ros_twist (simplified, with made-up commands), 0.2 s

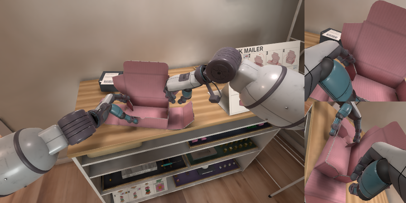R 713 -102 102, 33 -4 -94, 32 94 7, 9, tips 21 40 153, 29 68 153, 6 71 153. L 701 100 59, 36 -70 -62, -92 -39 -10, 118, tips 22 11 152, 30 -125 155, 6 -128 155. Base. Head 0 41. Camera 225 -1 513, 76 0 -65, 0 -100 0

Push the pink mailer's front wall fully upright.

right_twist: {linear: {x: -0.023, y: -0.093, z: 0.071}, angular: {x: 0.24, y: 0.08, z: -0.66}}
right_gripper: {position: 0.011}
right_thumb: {thumb_x: 0.006, thumb_y: 0.004, thumb_z: 0.000}
right_index: {index_x: 0.001, index_y: 0.006, index_z: 0.005}
right_middle: {middle_x: -0.005, middle_y: 0.009, middle_z: 0.005}
left_twist: {linear: {x: 0.000, y: 0.000, z: 0.000}, angular: {x: 0.00, y: 0.00, z: 0.00}}
left_gripper: {position: 0.103}
left_thumb: {thumb_x: -0.004, thumb_y: 0.005, thumb_z: -0.004}
left_index: {index_x: 0.000, index_y: 0.000, index_z: 0.000}
left_middle: {middle_x: 0.000, middle_y: 0.000, middle_z: 0.000}
cmd_vel: {linear: {x: 0.000, y: 0.000}, angular: {z: 0.00}}
head: {pan: 0.00, tilt: 0.00}
